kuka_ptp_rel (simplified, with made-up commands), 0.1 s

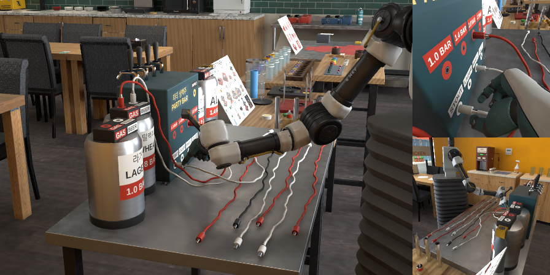R joints 19 24 63 -33 -86 147, 429 -598 71, 37 -52 -77, -75 -65 8, 12, tips 15 28 124, 15 66 125, 7 44 73, -10 40 66, -22 39 59. Torso joints 360. Base. Camera 1082 824 630, -43 -85 -30, -89 45 0

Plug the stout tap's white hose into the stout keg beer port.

PTP_REL {A1 -1.48, A2 1.23, A3 3.66, A4 0.40, A5 -1.61, A6 -6.08}
GRIP(12.5)
